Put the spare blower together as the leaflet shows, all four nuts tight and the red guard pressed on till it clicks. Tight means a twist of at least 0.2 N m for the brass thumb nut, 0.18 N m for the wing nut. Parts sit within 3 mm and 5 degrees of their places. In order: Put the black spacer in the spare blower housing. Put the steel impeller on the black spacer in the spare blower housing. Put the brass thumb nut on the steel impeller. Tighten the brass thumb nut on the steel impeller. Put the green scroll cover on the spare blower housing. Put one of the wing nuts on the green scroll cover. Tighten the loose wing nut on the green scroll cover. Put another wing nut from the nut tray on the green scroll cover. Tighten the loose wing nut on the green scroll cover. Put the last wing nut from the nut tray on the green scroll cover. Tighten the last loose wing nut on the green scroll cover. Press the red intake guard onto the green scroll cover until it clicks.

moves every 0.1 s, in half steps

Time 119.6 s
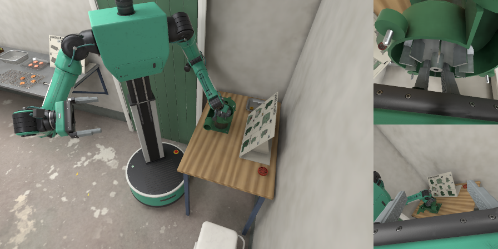C546 R423628384595511530523540411110e330683424 L561755528535576555417498556020e511687582

L500506502
hold
L498504501
L498504501502500500500
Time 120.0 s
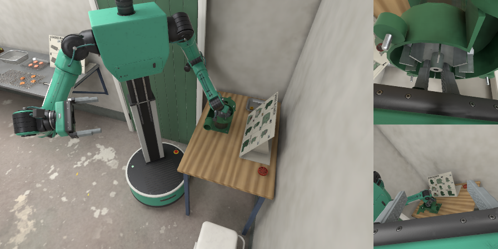C546 R423628383595511530523540411110e330683424 L561756528535576555417498556020e511688581

L500504502
L500504502
L499506504
L497504503500500502500
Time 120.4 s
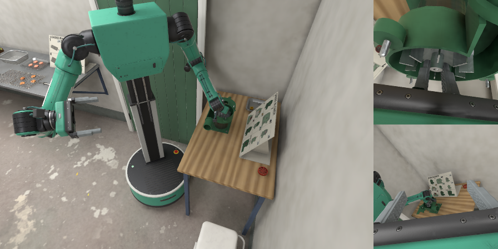C546 R423628383595511530523540411110e330683424 L561758528535576556417497556020e511688581

L497504503
L497504503
L498504501502500500500
L500504502
